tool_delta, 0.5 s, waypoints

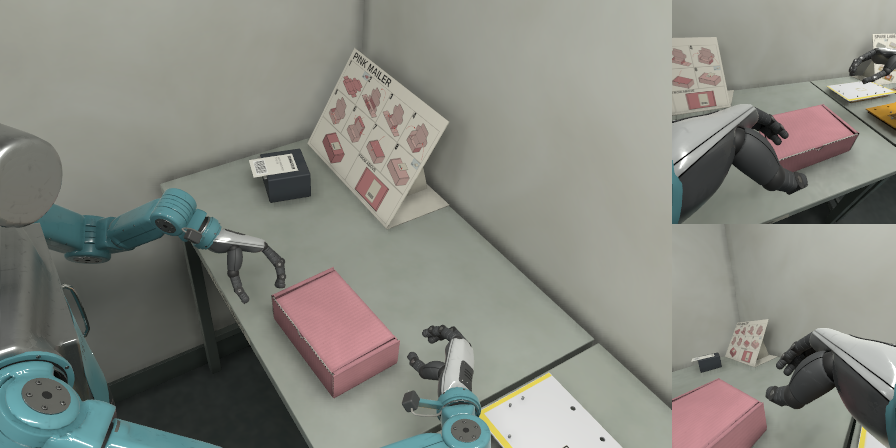R 151 864 663, -46 53 71, 63 -37 68, 30, tips 15 24 125, 21 69 126, 4 70 125. L -138 901 828, 33 77 -55, -84 -2 -54, 60, tips 15 -9 125, 21 -84 126, 4 -84 125. Base. Camera 1037, 0 66 75, 100 0 0

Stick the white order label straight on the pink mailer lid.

R515508565500500500501t500501500i500500500m500500500 L446481461529486519473t500486500i500515500m500515500
